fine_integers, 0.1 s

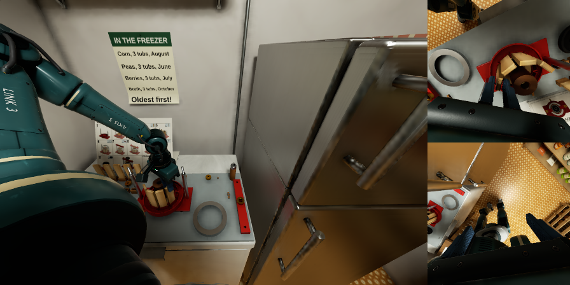R 282 -177 516, 0 1 -100, -9 -100 -1, 110. L 305 398 142, 0 0 -100, 2 100 0, 17. Base. Head 34 34. Camera 103 50 586, 69 47 -55, 56 -83 0
28220,-17652,51558,-31329,1460,37,11000,30475,39756,14200,350,31380,-34,1716,0,0,0,5951,5863

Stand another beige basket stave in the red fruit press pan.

28211,-17647,51580,-31330,1458,36,11000,30475,39752,14201,361,31365,-48,2277,-8,0,2,5932,5863
